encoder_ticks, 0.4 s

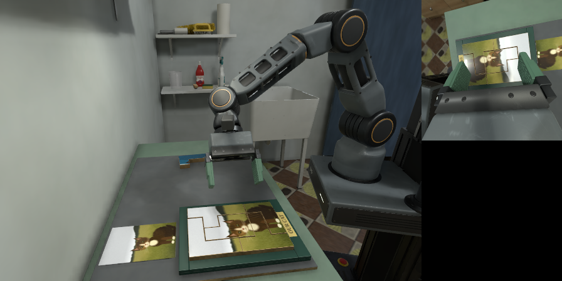R joints -27 27 99 52 61 69, 435 335 140, -23 66 -72, 95 32 -1, 94. Torso joints 461. Camera 398 766 417, 19 -90 -39, -98 -20 -1
1743,2350,3170,2642,2740,2832,94,461

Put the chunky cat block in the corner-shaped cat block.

1761,2306,3149,2612,2786,2877,94,461
